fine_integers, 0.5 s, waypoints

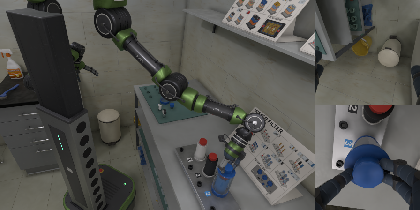R 28 -832 204, 3 -1 -100, 88 -47 3, 35, tips 0 -27 145, 12 26 146, -12 25 146. L 300 255 237, 41 -17 -90, -51 78 -38, 126, tips 0 75 145, 12 -74 147, -12 -74 147. Base. Camera -601 -806 883, 74 38 -56, 48 -88 4
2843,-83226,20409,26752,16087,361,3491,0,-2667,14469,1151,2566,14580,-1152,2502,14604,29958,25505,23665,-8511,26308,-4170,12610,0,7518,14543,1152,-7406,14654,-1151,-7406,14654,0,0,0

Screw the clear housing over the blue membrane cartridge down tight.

2895,-83248,20489,27601,14706,369,2026,0,-2173,14374,1151,2163,14479,-1152,2102,14504,29981,25432,23681,-8516,26320,-4146,12610,0,7519,14542,1152,-7410,14652,-1152,-7410,14652,0,-18,1
